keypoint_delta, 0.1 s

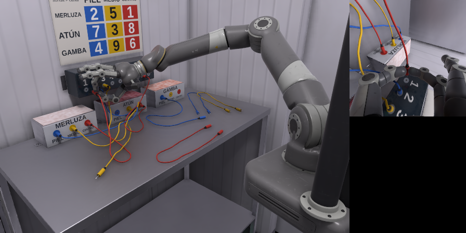R -304 310 992, -87 39 -31, -29 -91 -31, 4, tips 0 -16 159, 30 93 177, 0 11 161, -30 93 177. Base. Camera 475, -1 39 92, 100 2 0

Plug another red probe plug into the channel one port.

R483505515495488495499495499t500509495i500500500m500486492r500502500 B500500500
